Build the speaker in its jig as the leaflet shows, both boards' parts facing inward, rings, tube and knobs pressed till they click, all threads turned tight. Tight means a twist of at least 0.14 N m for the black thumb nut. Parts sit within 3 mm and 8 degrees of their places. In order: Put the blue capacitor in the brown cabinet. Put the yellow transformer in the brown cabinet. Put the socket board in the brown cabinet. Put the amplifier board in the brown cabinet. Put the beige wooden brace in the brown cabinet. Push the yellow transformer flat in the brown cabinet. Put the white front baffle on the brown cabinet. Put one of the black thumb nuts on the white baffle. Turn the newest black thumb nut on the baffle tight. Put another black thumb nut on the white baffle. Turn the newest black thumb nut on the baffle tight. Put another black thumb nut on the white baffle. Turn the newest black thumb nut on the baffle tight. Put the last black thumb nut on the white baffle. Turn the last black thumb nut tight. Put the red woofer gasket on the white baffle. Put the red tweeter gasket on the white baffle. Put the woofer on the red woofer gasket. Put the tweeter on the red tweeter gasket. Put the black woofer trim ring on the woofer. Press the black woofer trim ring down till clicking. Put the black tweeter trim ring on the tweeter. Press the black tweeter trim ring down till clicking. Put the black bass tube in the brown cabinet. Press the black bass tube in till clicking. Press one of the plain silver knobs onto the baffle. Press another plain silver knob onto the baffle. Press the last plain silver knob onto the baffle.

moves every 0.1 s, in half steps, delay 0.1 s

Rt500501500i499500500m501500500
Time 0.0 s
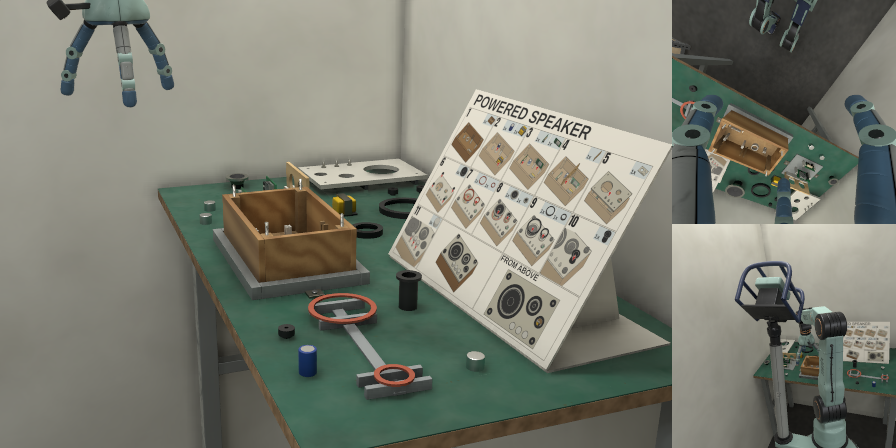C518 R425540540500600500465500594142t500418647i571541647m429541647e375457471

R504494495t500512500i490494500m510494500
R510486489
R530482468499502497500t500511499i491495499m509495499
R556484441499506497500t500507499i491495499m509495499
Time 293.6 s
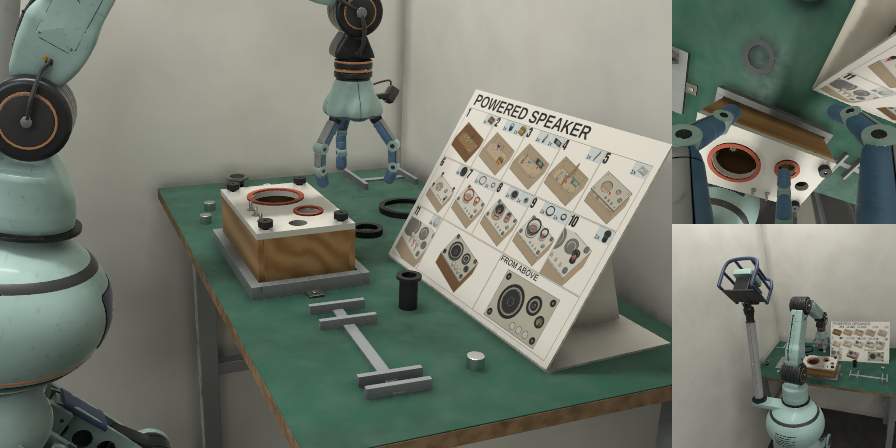C518 R509578570499600500526500403107t500438646i553531647m447531647e436468553

R594506587503486499500
R599510585503486499500
R602518573503488499500
R604530563501488498500
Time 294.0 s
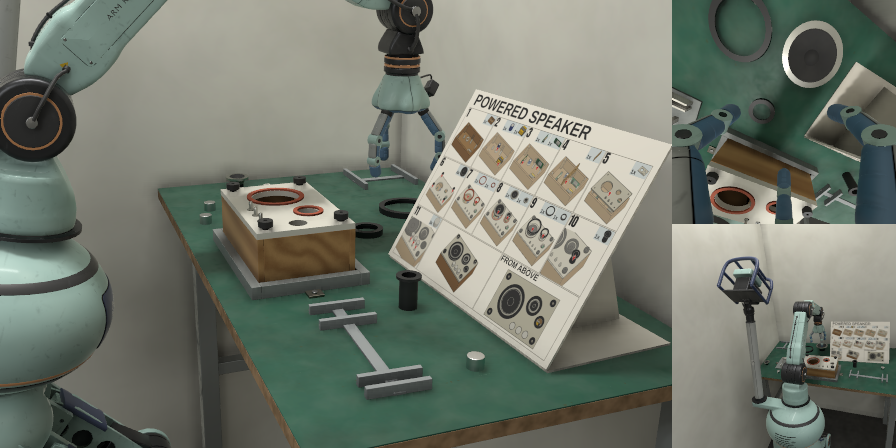C518 R530580589499600500535500406108t500438646i554531647m447531647e452482562

R593548543501490498500
R574560524501492498500
R542552507
R516536501503498497500
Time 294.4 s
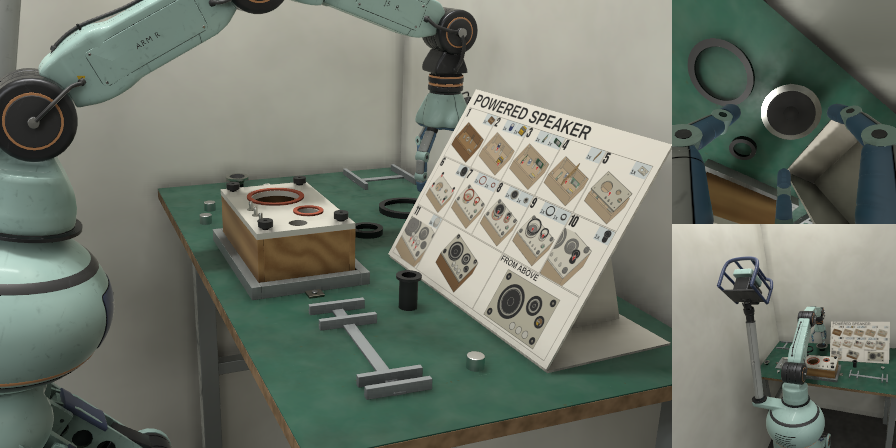C518 R548591597499600499541500409108t500438646i554531647m447531647e469507569

R504518499
R501508498501498498500
hold
hold
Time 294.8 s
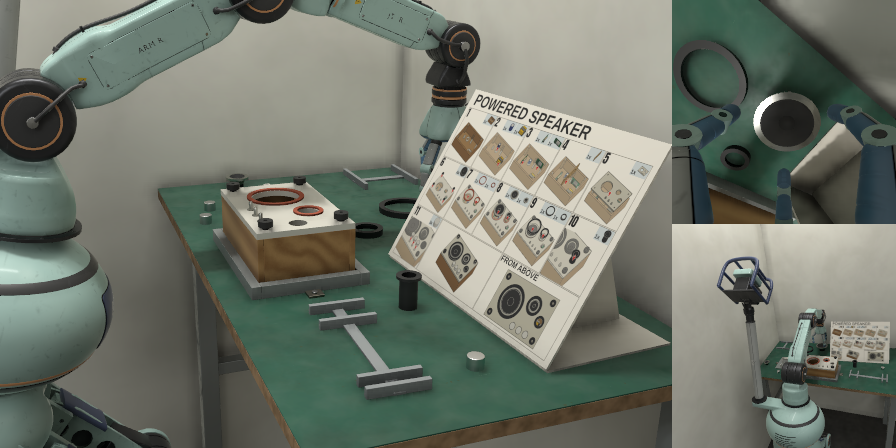C518 R549594597500600500542500409108t500438646i554531647m447531647e470507569

hold
R503514497
R508530494
R506538496
R503536499
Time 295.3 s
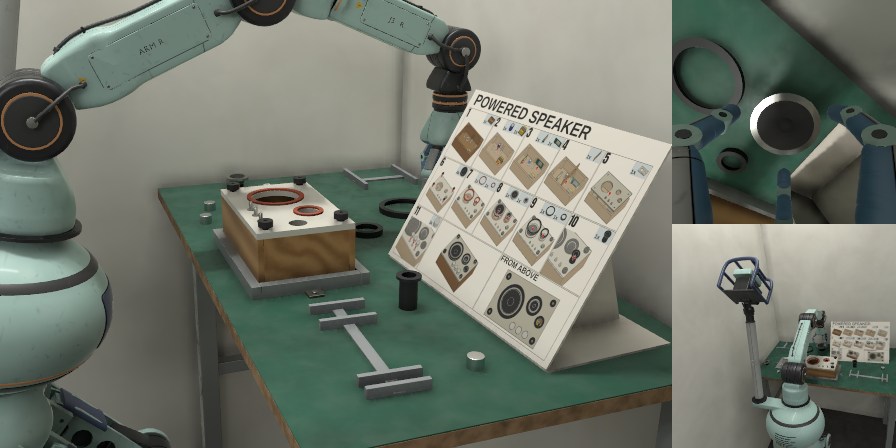C518 R550598596500600500542500409108t500438646i554531647m447531647e471510569

R500522500
hold
hold
hold
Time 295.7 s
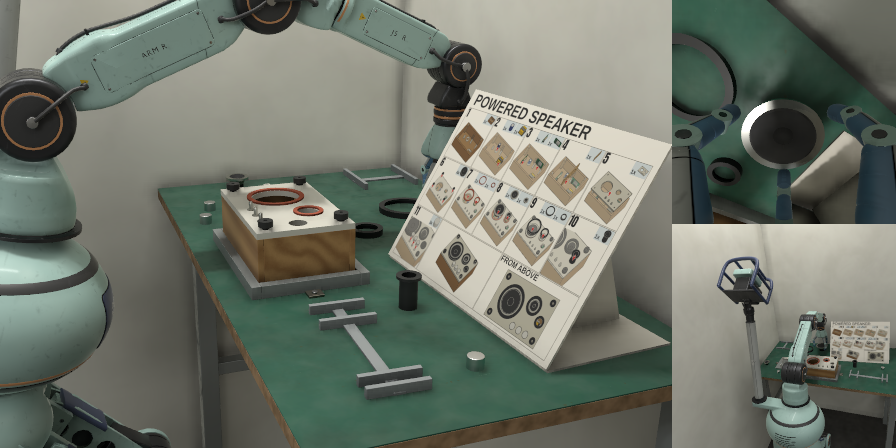C518 R550602596500600500542500409108t500438646i554531647m447531647e472511569

Rt500507500i496498500m504498500
hold
Ri496498500m504497500
Ri496498500m504497500
Ri496498500m504497500
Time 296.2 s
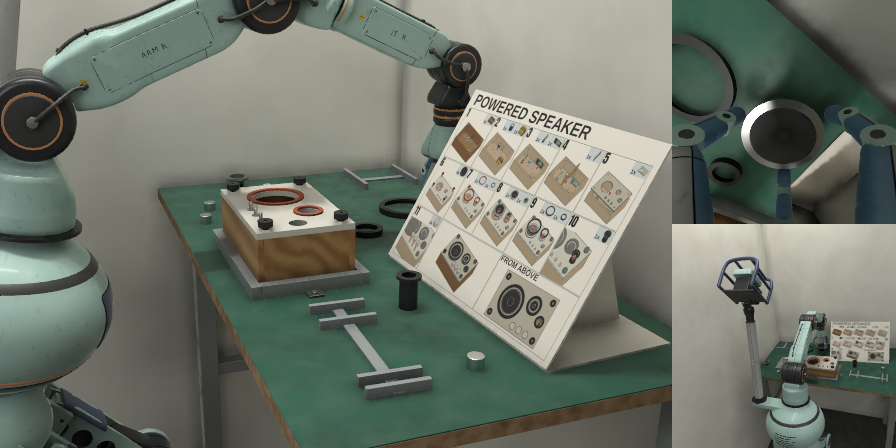C518 R550602596500600500542500409097t500445646i550529647m451528647e472511569

Rt500496500i496497500m505498500
Ri496497500m505498500
Rt500496500i496497500m501500500
Ri496498500
Rt500508500i493496499m507496499
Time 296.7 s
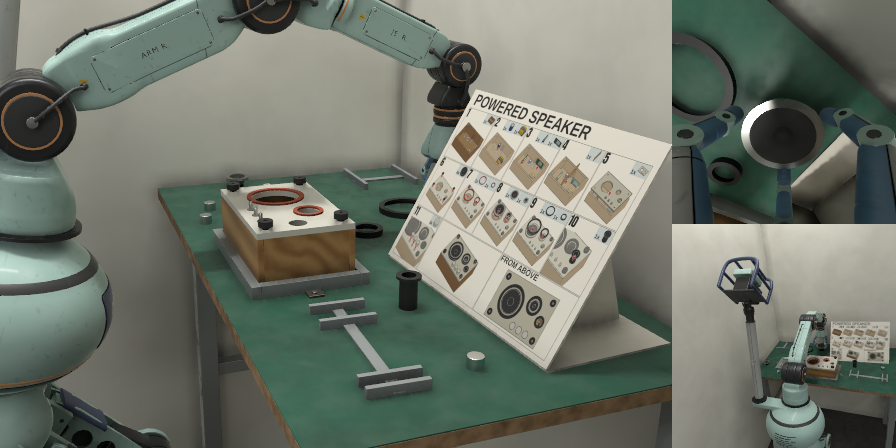C518 R550602596500600500542500409094t500441646i546526647m454527647e472511569

Rt500520499i479488497m522487497
Rt500530496i467481491m535480491
Rt500529495i464479488m537479488
Ri464480488
R499492502
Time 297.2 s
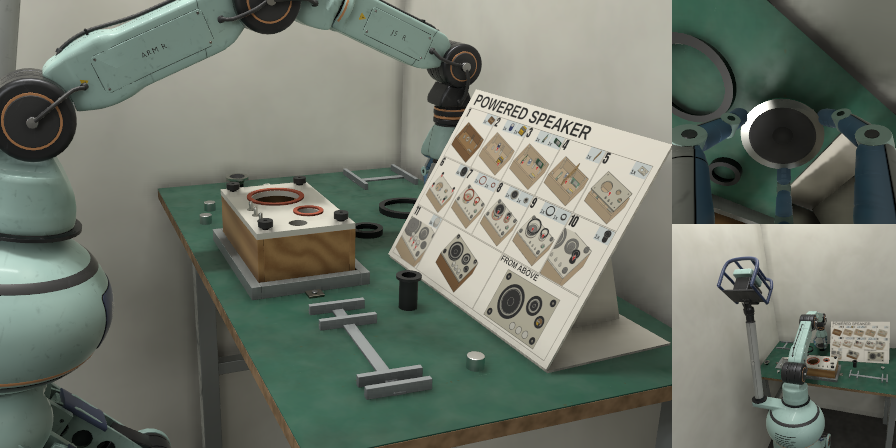C518 R550602596500600500542500409087t500447646i544525646m456525646e472511569

R500478500
R496450499
R489416494500502500500
R470396488
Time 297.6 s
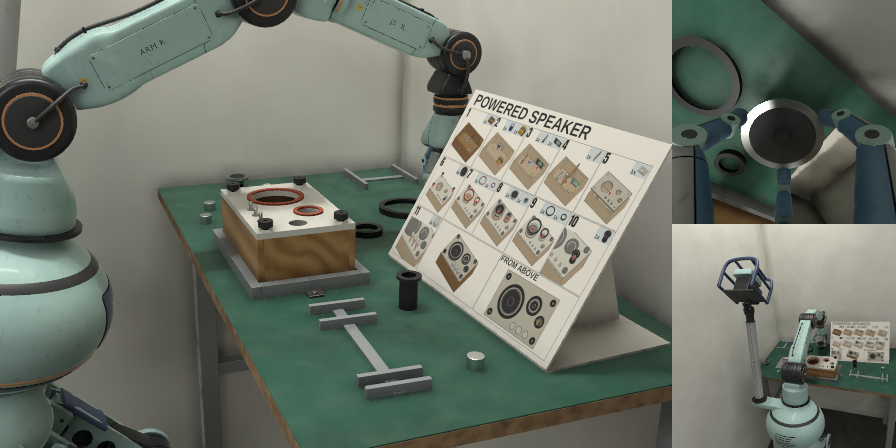C518 R549592596500600500542500409086t500447646i544525646m456525646e469506568

R444398480500504500500
R418416469
R397440460499504502500
R386460457499504502500
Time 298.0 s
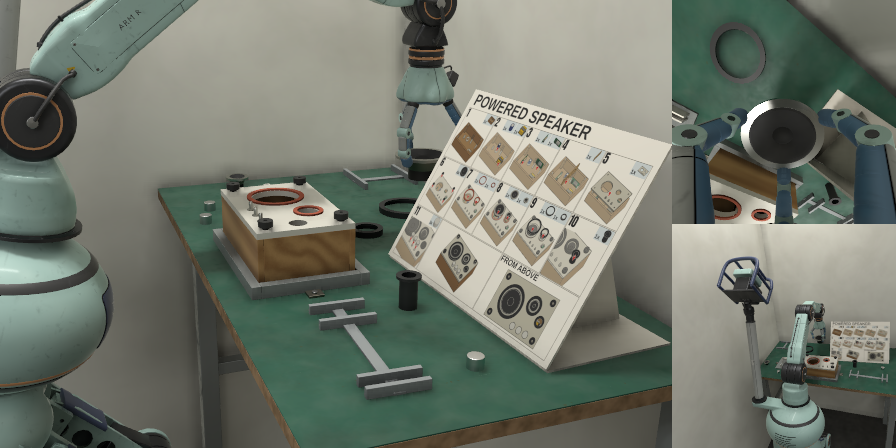C518 R532574590501600501539500408086t500447646i544525646m456525646e453484563

R382476455499504502500
R378484454499504502500
R379490452499504502500
R377496452497504501500
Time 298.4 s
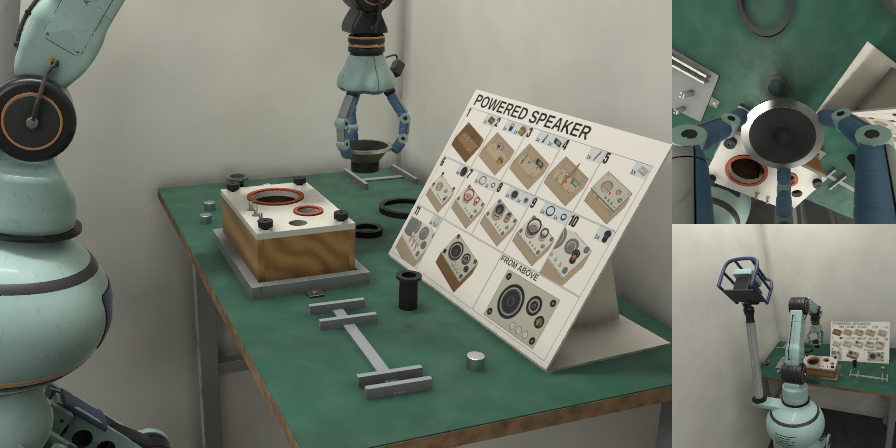C518 R506570580501600501537500407086t500447646i544525646m456525646e432467555

R378500454497504501500
R386506457499504502500
R401512461
R427516472499502504500
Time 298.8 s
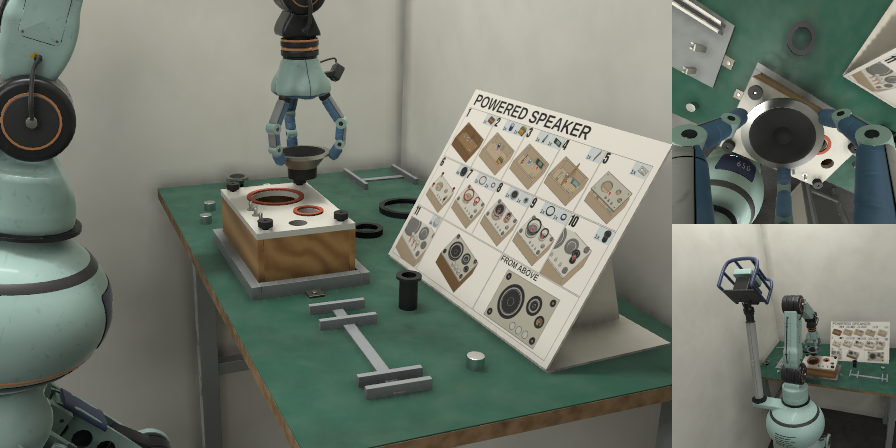C518 R484571572502600500535500406086t500447646i543525646m456525646e417460550

R459518484i463481488m537480489
R482514492
R495506496
R498500499
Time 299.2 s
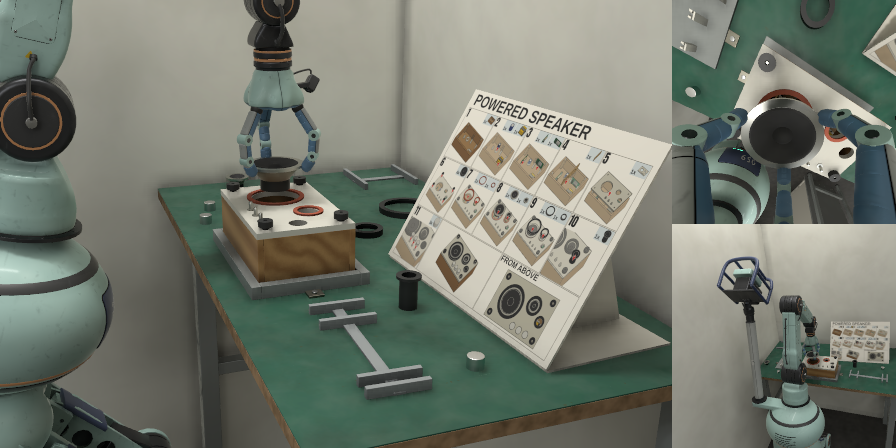C518 R476575569500600500534500406086t500447646i543525646m456526646e410458548

hold
hold
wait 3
R503508499
R505520497502500501500
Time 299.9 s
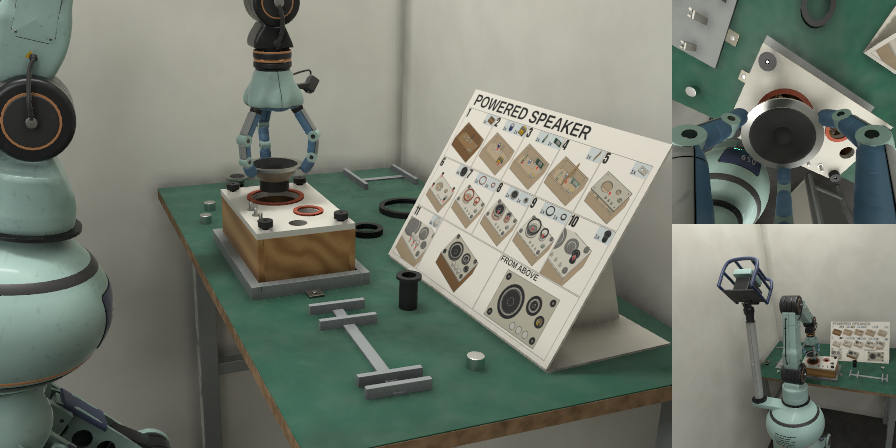C518 R476575569500600500534500406086t500447646i543525646m456526646e411458548

R503534497
R501544498
R500540500
R500524500
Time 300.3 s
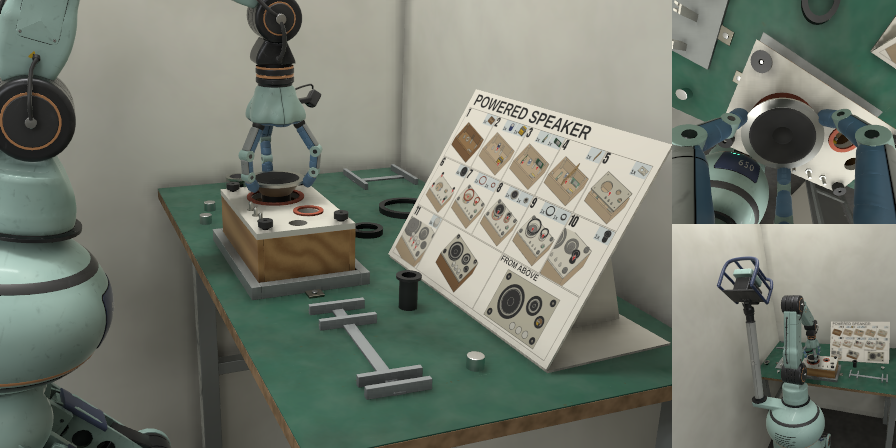C518 R476583568500600500534500406086t500447646i543525646m456526646e418460550

R498510499
hold
hold
R500500500t500521497i472485493m529485493
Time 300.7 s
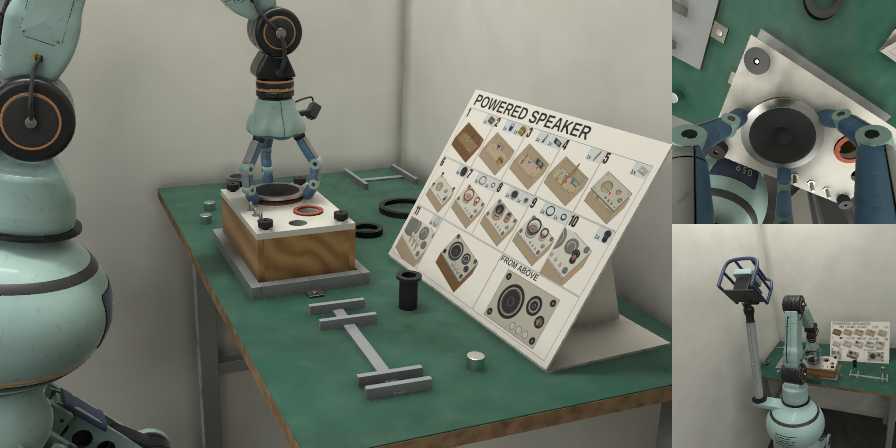C518 R476586568500600500534500406087t500447646i543525646m456526646e418461550

Rt500507499i490495499m510495499
R500496500t500499500i501500500m499500500
R500494500t500497500i503502500m497501500
R500488500t500495500i504502500m496502500
R500484500t500493500i508505500m493504500
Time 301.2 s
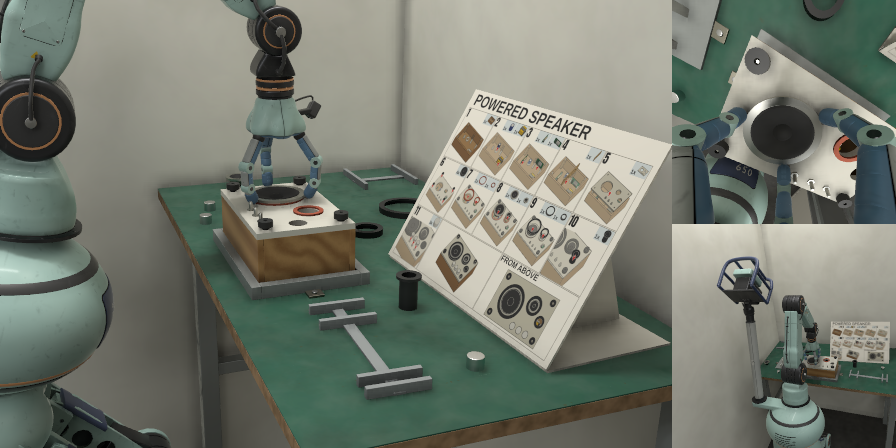C518 R476585568500600500534500406092t500444646i546526646m453527646e417460550

R500490500t500496500i506504500m495504500
Rm497502500
hold
hold
R494494504500492500500t500515500i490494500m511494500
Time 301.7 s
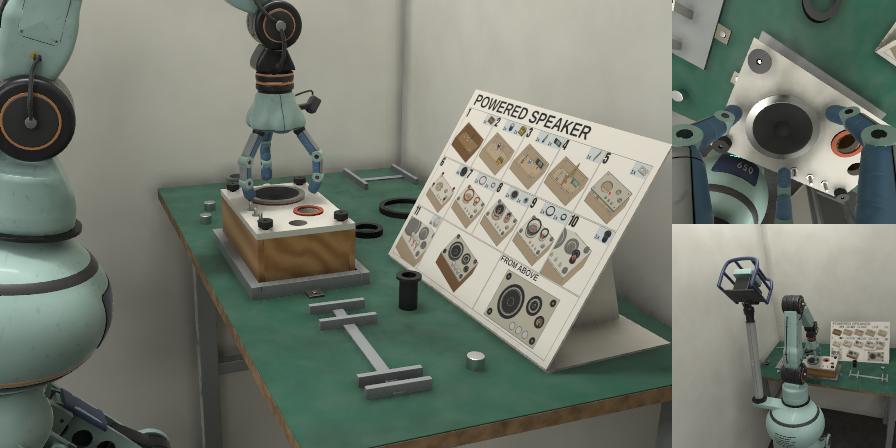C518 R476583568500600500534500406103t500440646i552530647m448530646e417460550

R488486511500480500500
R476482530500460500500t500512500i490494500m511494500
R465484550503438499500i490494500m510494500
R461488563502420501500t500503500i495497500m504497500
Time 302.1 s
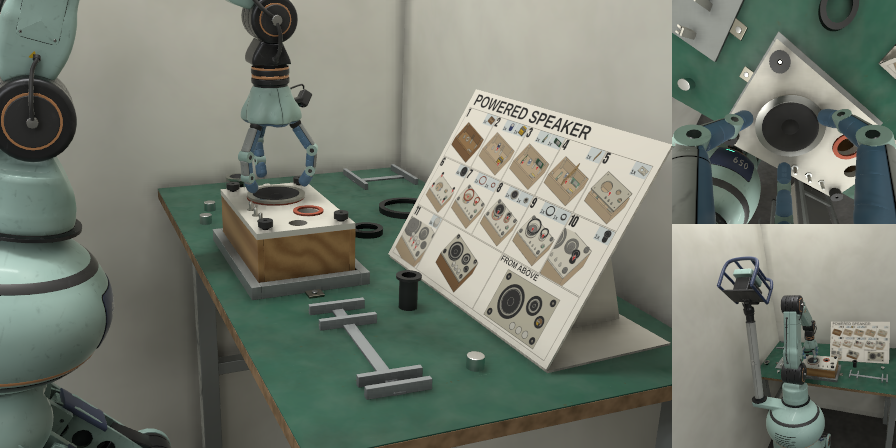C518 R474581571500600500549500413080t500454646i543525647m458525646e413459549

R463490568500412500500t500504500i496497500m504497500
R469494570502408501500t500504500i496498500m503498500
R472498567502406501500t500501500i499499500m501500500
R476498566502404501500t500507499i490494498m510494498
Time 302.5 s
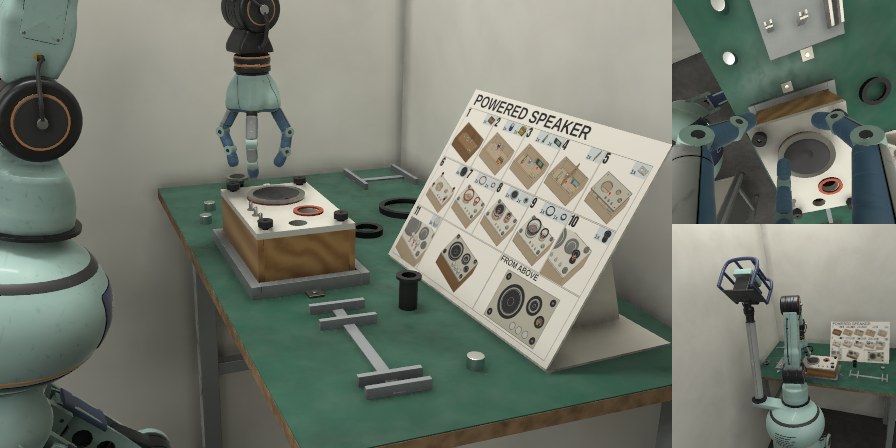C518 R465579588500600501595500468068t500458647i536521647m464521647e411459550

R479498565504404499500t500503500i498499500m502499500
R480500563504402499500t500509498i488494497m511493497
R481500563502400501500t500499501i503502501m497502501
R483500564503400499500
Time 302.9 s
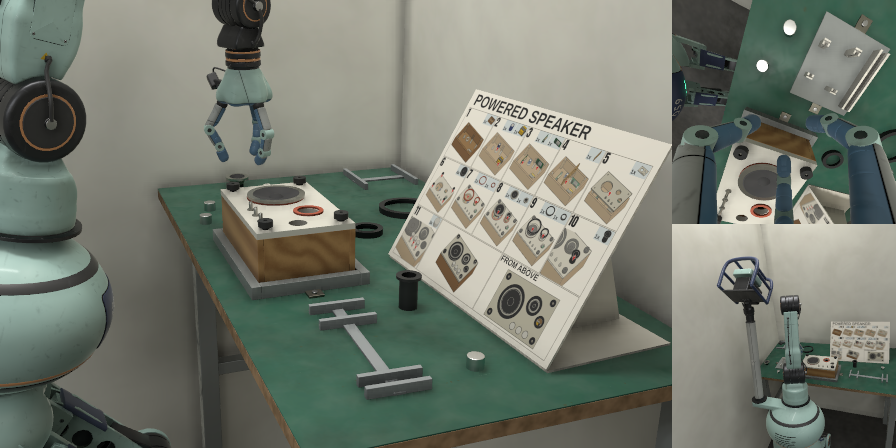C518 R461578600500600502595499532057t500462646i531518646m469518646e413460553

R484502562503402499500t500496501
R484502562503398499500
R487502561503400499500
R488502561503400499500
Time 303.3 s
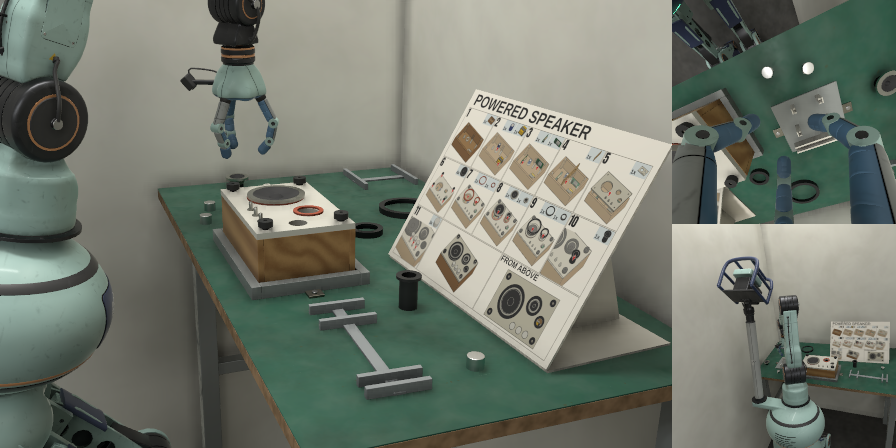C518 R457579616500600502537498593062t500461647i534520647m466520647e417462560

R488502561503400499500
R488504563503400497500
R488504563503400497500
R488506563503400497500
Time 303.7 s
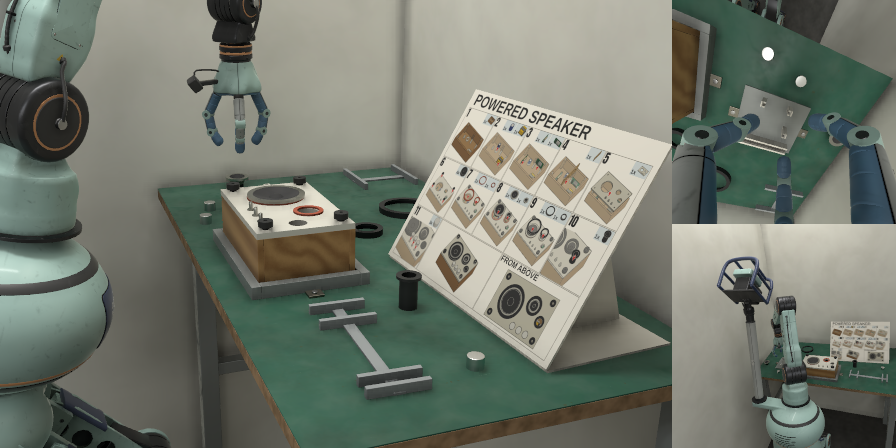C518 R455579628499600503473497596063t500461647i534520647m466520647e419464566

R490508564503400497500
R489508566503400497500
R489510566503402497500
R489516566503404497500
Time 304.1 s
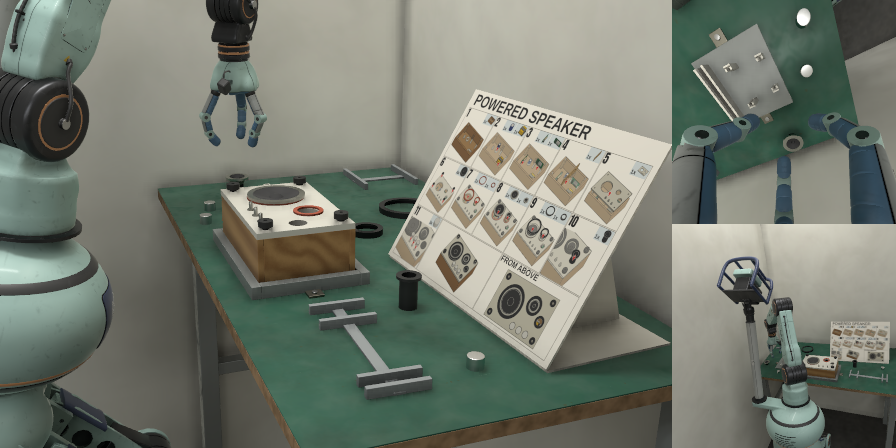C518 R452581644499600503410498543063t500461647i534520647m466520647e422470578

R488520568503404497500
R488530568503406497500
R490540564503410497500
R490552549503416497500
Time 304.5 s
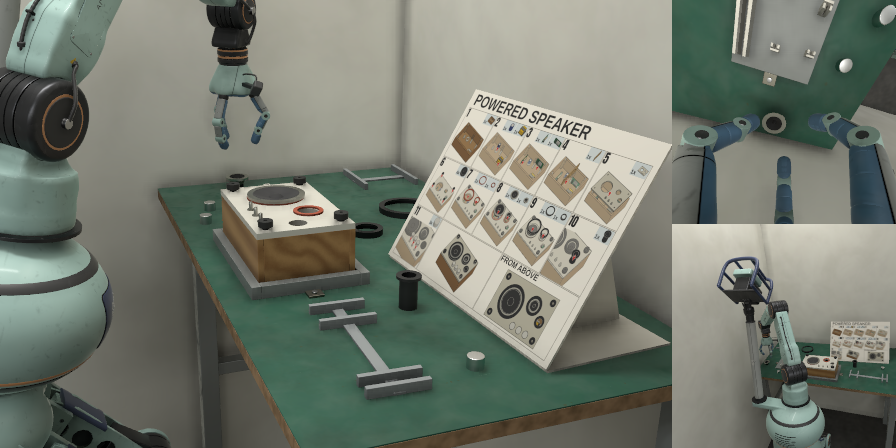C518 R450586658499600504404500472063t500461647i534520647m466520647e424477590

R494556532503430497500
R497546516503452497500
R498530506503470499500
R500516500501486498500
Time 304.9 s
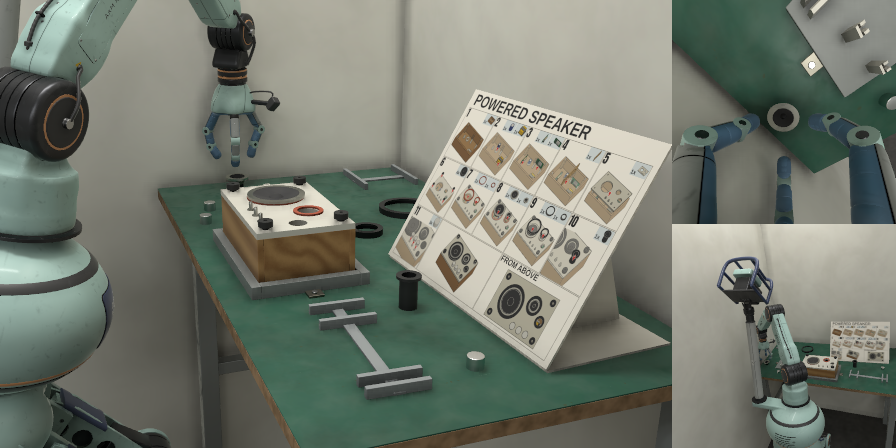C518 R449596665499600504424502435063t500461647i534520647m466520647e426482596

R501506498500496500500
hold
R500500500
hold
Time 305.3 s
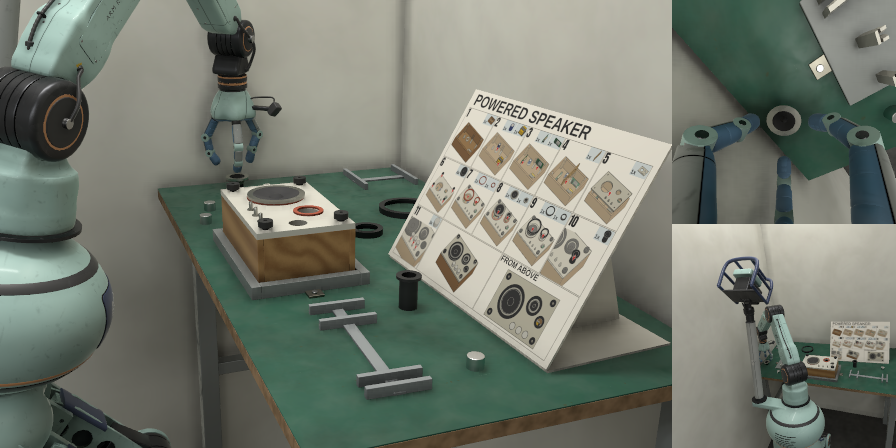C518 R448598665499600504429502430063t500461647i534520647m466520647e426483597

hold
R504514499
R509530499501500498500
R508536501
R504534501
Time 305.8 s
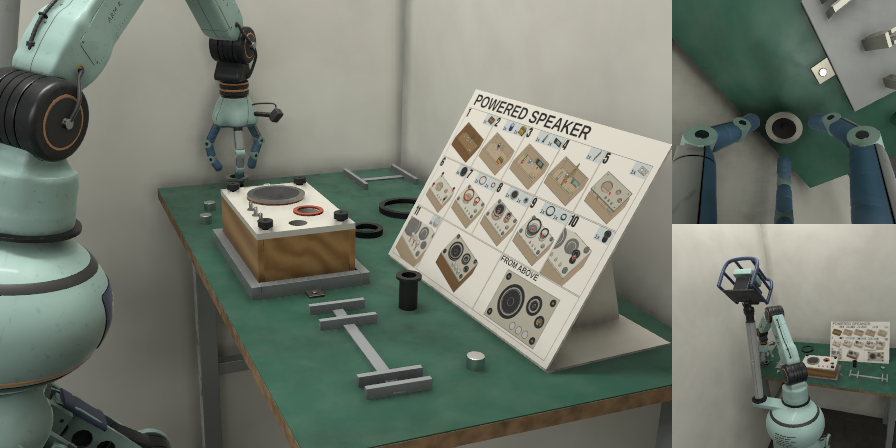C518 R450603665499600504429503430063t500461647i534520647m466520647e427486599

R500522500
hold
hold
hold
hold
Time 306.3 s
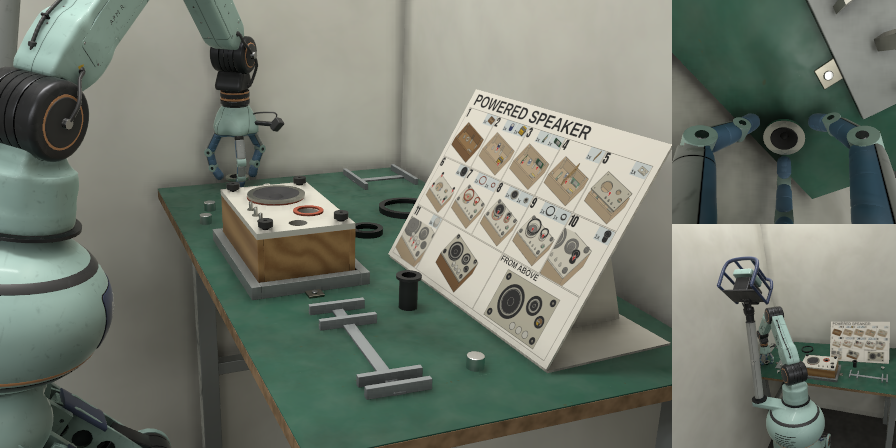C518 R450606665499600505429503430063t500461647i534520647m466520647e428487600

Rt500505500i496497500m504497500
hold
Rt500505500i496497500m504497500
Rt500505500i495498500m504498500
Rt500505500i495498500m504498500
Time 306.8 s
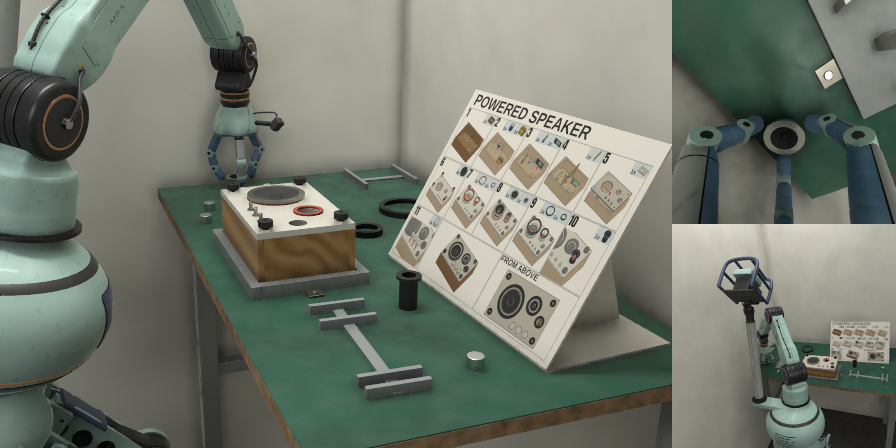C518 R450606665499600505429503430052t500466647i530517647m470517647e428487600

Rt500505500i495498500m504498500
Rt500505500i496497500m504498500
Rt500501500i499499500m501500500
Rt500504499i495497498m506497498
Rt500508497i489494496m511494496
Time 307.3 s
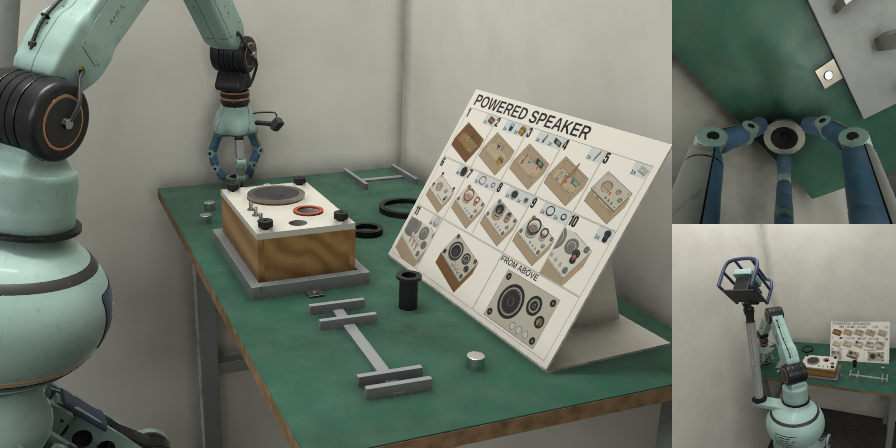C518 R450606665499600505429503430045t500470647i526515647m473516647e428487600

R500498500t500511496i485492494m515491494
R500484500t500511496
R501464498500504500500
R504432489499514502500i487492495
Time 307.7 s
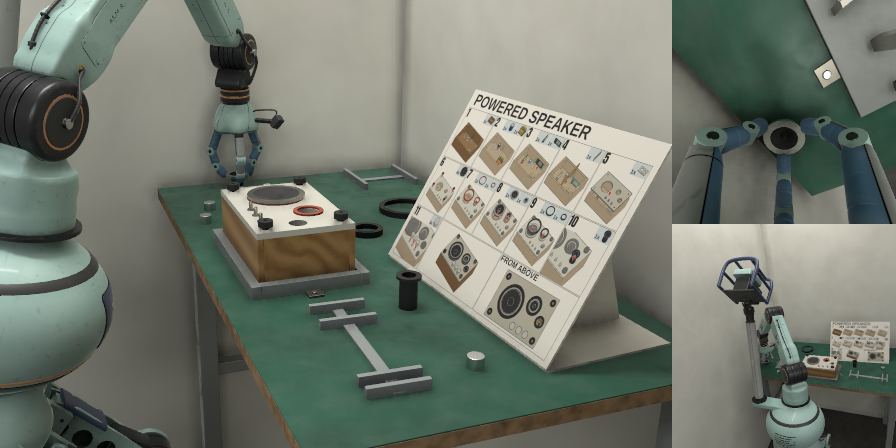C518 R450604665499600504429503430043t500471646i525515646m474515646e428486599

R511406472497526501500
R520404444498536499500
R529420417498540499500
R537442399497544501500
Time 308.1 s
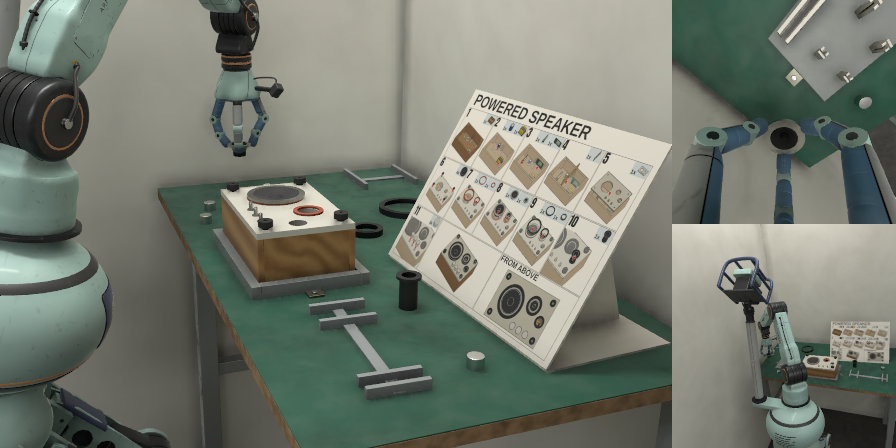C518 R454583653500600504413503450043t500471646i525515646m474515646e424473584

R540460389497548501500
R541474387497550501500
R542480385497552501500
R542486383496552501500
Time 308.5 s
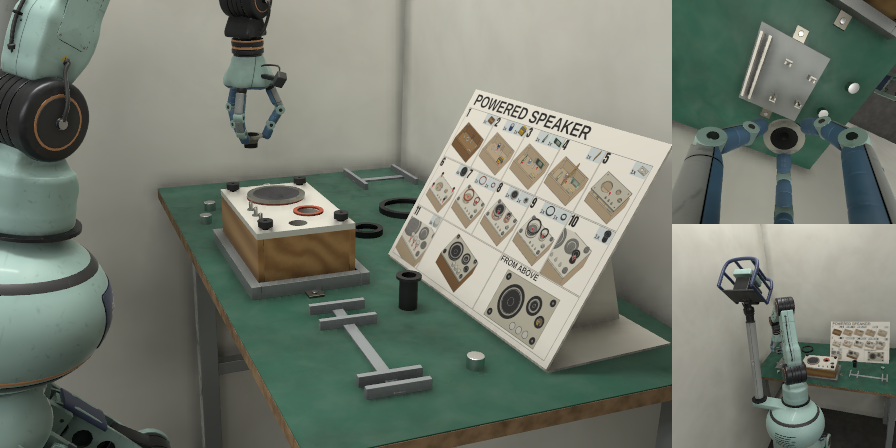C518 R462576629501600504401501485043t500471646i525515646m474515646e421465567

R542490385496552499500
R542494385498554499500
R540496385498554499500
R540498383496552499500
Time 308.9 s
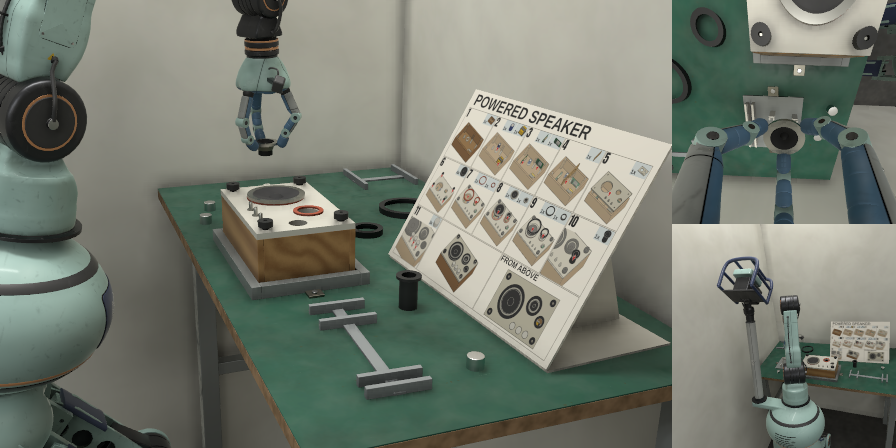C518 R471575604502600503403501525043t500471646i525515646m474515646e417461555

R542498385496552499500
R542500383498552499500
R542502383498548499500
R543504380496546499500
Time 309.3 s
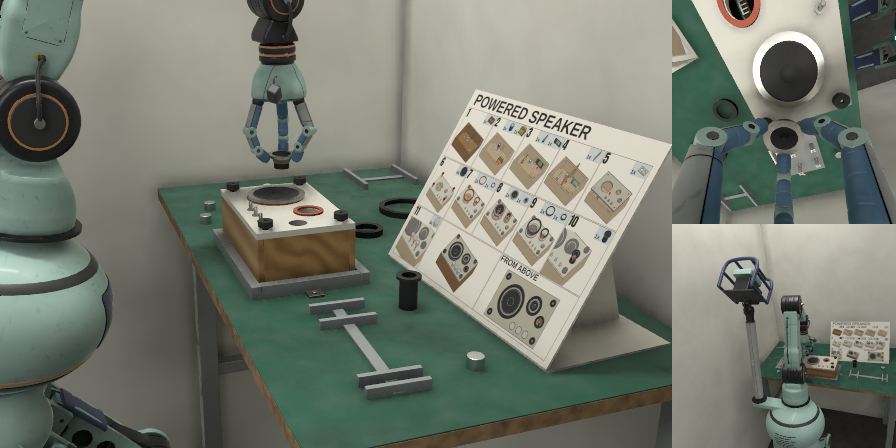C518 R479575582502600502417501555043t500471646i525515646m474515646e415460551

R543506380497544497500
R540512391499538497500
R535516404498530499500
R526518433496520499500
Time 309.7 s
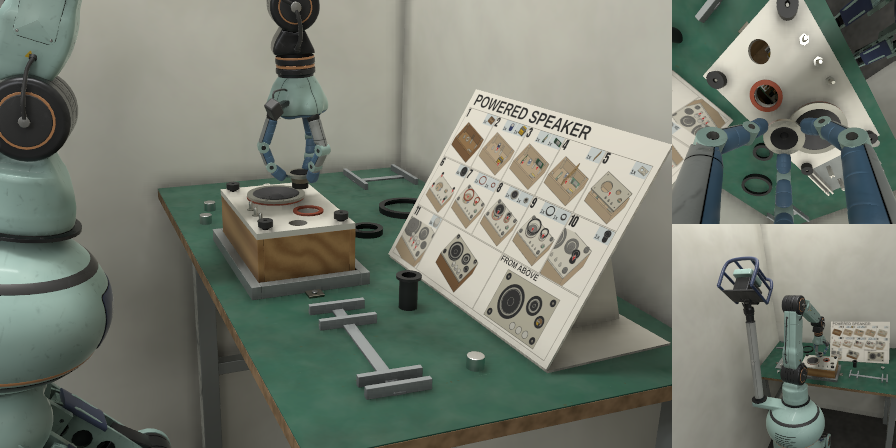C518 R487576557503600501437501578043t500471646i525515646m474515646e416460548

R514518464496512499500
R504512487
R502506494
hold
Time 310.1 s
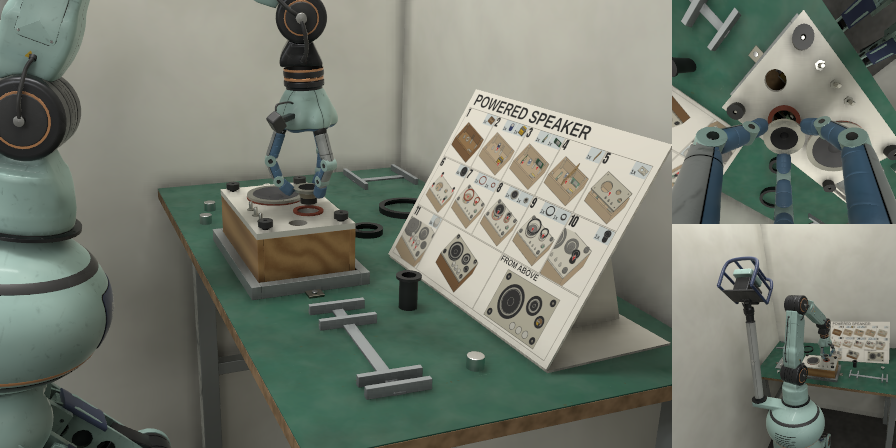C518 R490579550504600499443503582043t500471646i525515646m474515646e421461548

hold
hold
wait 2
R499510497502500501500
R497522495501502503500
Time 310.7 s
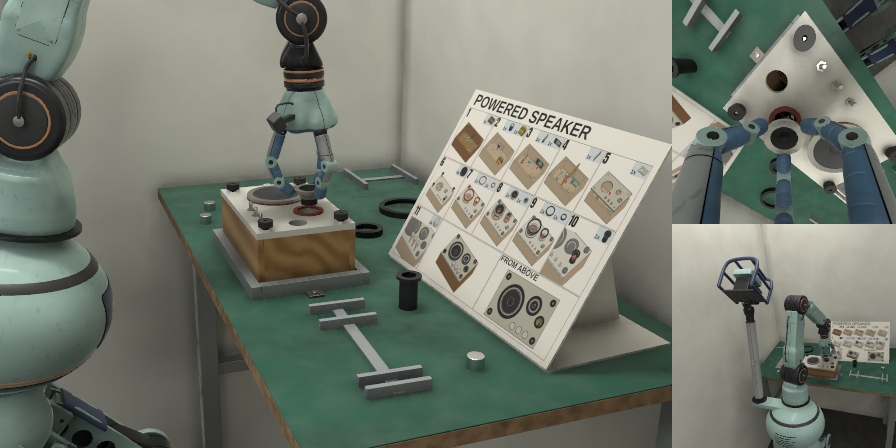C518 R490580550504600499443503582043t500471646i525515646m474515646e421461548

R497528495501502503500
R498526499
R500518500
hold
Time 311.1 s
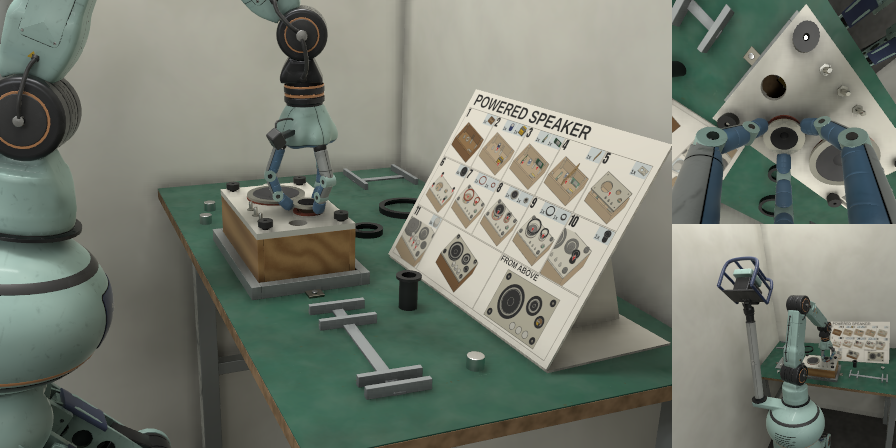C518 R489585549502600500443501582043t500471646i525515646m474515646e425463548

hold
hold
Rt500505499i493496498m507496498
Rt500500501i499500500m501500500
R500498500t500498500i502501500m498501500
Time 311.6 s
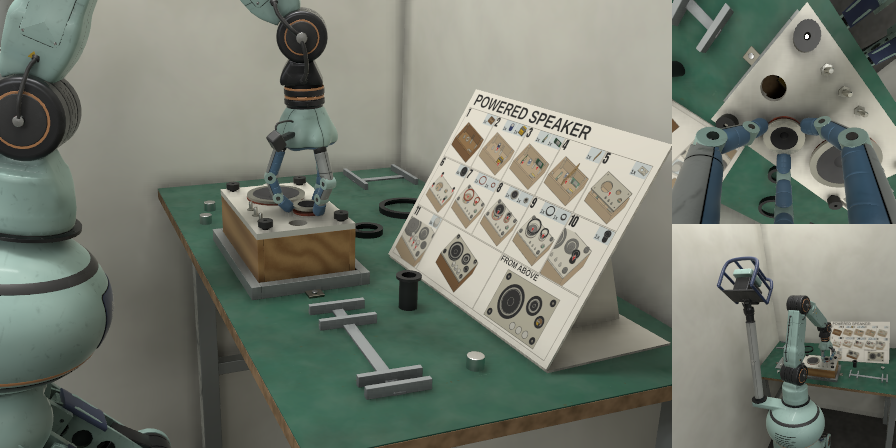C518 R489586549503600500443501582043t500471647i525515647m474515646e425463548

R500494500t500496500i504502500m496502500
R500488500t500494499i505503500m495503500
R498486499i505503500
R498490499i503502500m498502500
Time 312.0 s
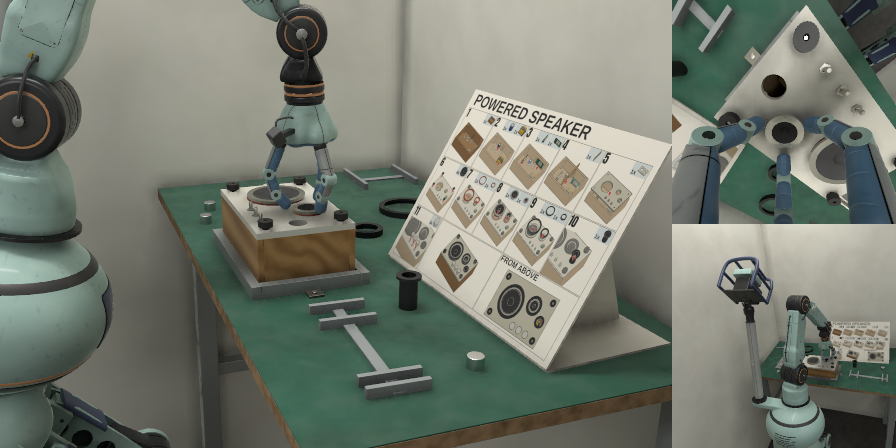C518 R489583549503600500443501582055t500465646i530518647m469518647e423462548

Rt500499500
R502500501
hold
hold
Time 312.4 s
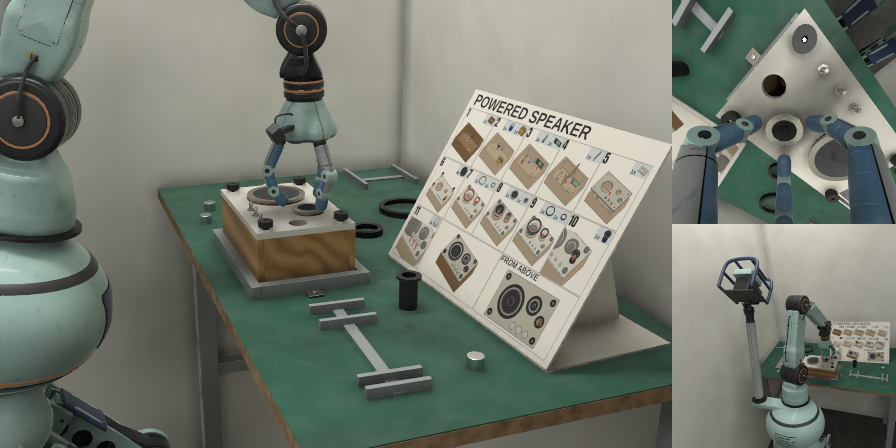C518 R489583549503600500443501582057t500464646i532519647m468518647e423462548

hold
R504490508500498500500t500488500i510506500m490506500
R510482520500496500500t500476500i521512500m479512500
R528480549500492500500t500471500i525514500m475514500
R546484578500486500500
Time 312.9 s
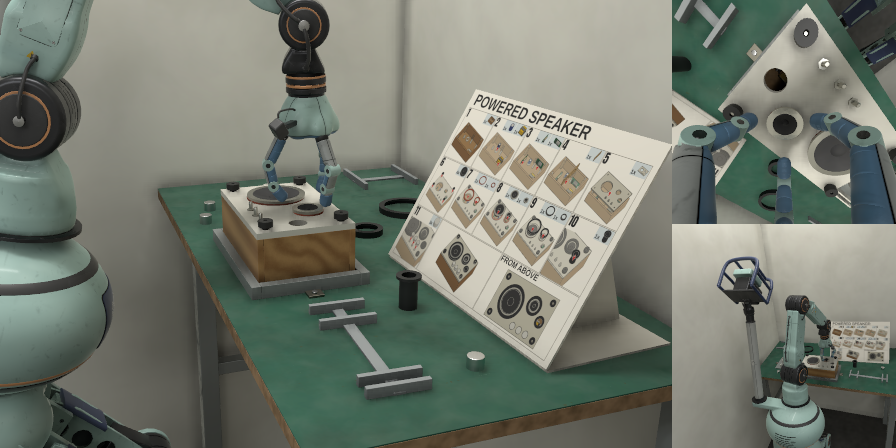C518 R491580553503600500442502581086t500448647i544526647m456525647e424462549

R556490598499482502500
R561494608499478502500
R563498611502476501500
R564502613502474501500
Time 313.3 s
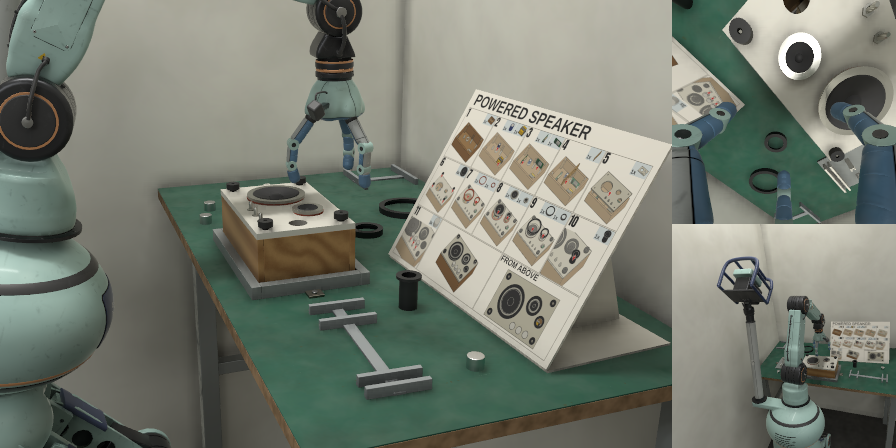C518 R502578571502600499432502573117t500433647i557533647m443533647e432466553

R565506611502474501500
R565508611502474501500
R563514609503474499500
R563522609503474499500
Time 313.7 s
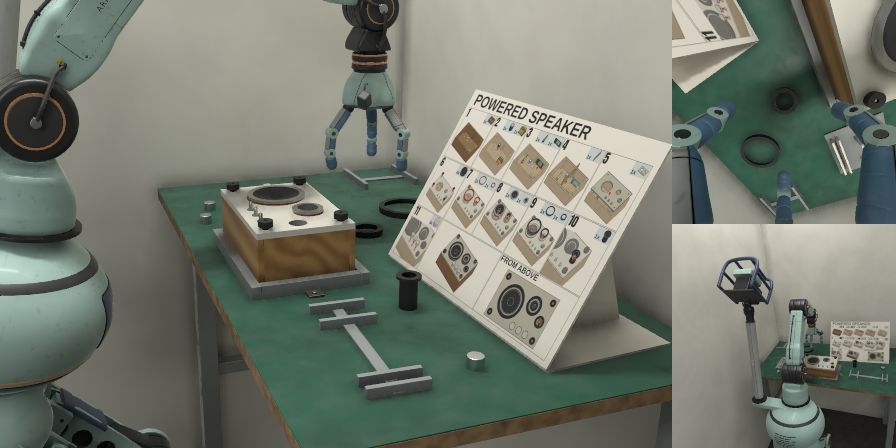C518 R518579598500600499418501557117t500433647i557533647m442533647e448481567

R562536606502474501500
R555552596502476501500
R542572572503480499500
R528582545501486498500
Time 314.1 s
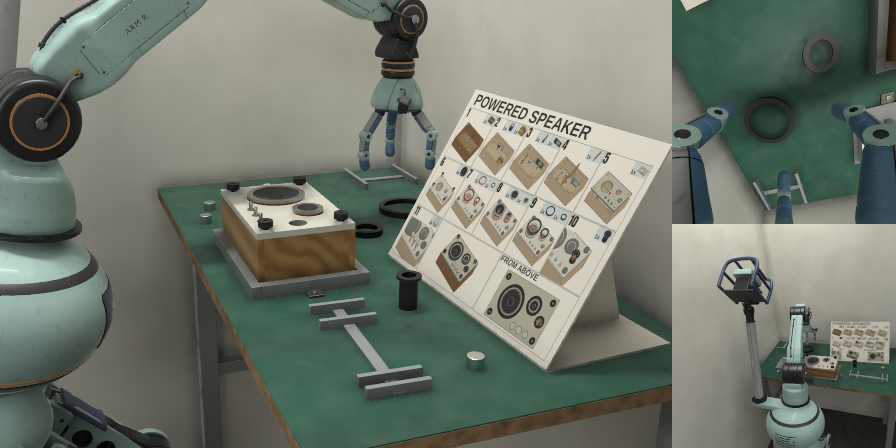C518 R530588620499600499409500540117t500433647i557533647m442533647e461501580

R514568521501490498500
R506544506503494499500
R503520499
R501508498
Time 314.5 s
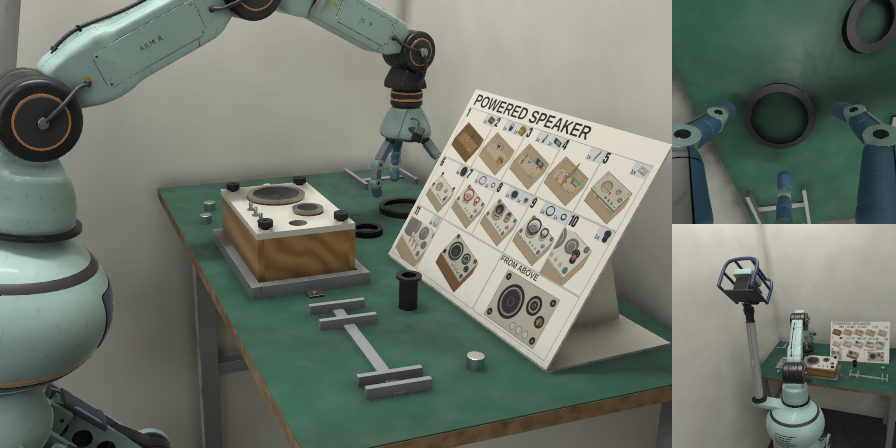C518 R533601625500600500406500534117t500433647i557533647m442533647e464508583

hold
hold
hold
R505514497
